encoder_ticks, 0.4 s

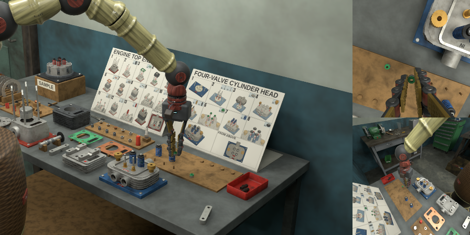R joints -14 34 28 71 1 45 -58, 690 167 101, 1 1 -100, -95 32 0, 12. Torso joints 256. Base. Camera 596 -1530 929, 5 92 -38, 100 -4 3
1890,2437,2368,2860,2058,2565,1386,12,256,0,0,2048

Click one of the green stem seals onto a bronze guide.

1897,2260,2423,3040,2059,2514,1379,0,256,0,0,2048
